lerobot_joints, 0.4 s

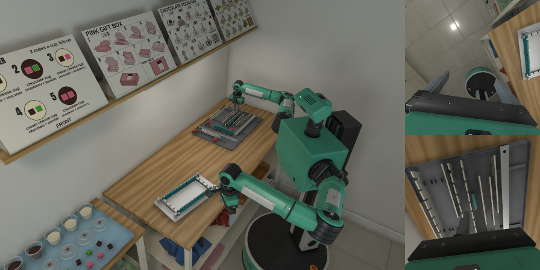R joints 105 126 -98 87 -99 94 -80, 136 -833 100, 0 0 -100, -65 76 0, 15. L joints 117 48 -100 96 -71 98 -132, 587 273 320, 0 0 -100, 0 -100 0, 110. Torso joints 565. Base. Camera 917 1061 1329, -21 -78 -59, -97 25 2
{"right_j1.pos": 105.0, "right_j2.pos": 126.0, "right_j3.pos": -97.6, "right_j4.pos": 86.8, "right_j5.pos": -98.8, "right_j6.pos": 94.1, "right_j7.pos": -79.6, "right_grip.pos": 14, "left_j1.pos": 116.8, "left_j2.pos": 47.6, "left_j3.pos": -100.1, "left_j4.pos": 95.5, "left_j5.pos": -71.1, "left_j6.pos": 98.1, "left_j7.pos": -132.3, "left_grip.pos": 100, "t1.pos": 564.8, "forward.pos": 0.0, "left.pos": 0.0, "turn_left.pos": 0.0}

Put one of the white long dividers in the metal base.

{"right_j1.pos": 105.7, "right_j2.pos": 125.7, "right_j3.pos": -100.0, "right_j4.pos": 77.5, "right_j5.pos": -99.4, "right_j6.pos": 90.5, "right_j7.pos": -88.7, "right_grip.pos": 14, "left_j1.pos": 116.8, "left_j2.pos": 47.6, "left_j3.pos": -100.1, "left_j4.pos": 95.5, "left_j5.pos": -71.1, "left_j6.pos": 98.2, "left_j7.pos": -132.3, "left_grip.pos": 100, "t1.pos": 564.6, "forward.pos": 0.0, "left.pos": -0.1, "turn_left.pos": 0.0}
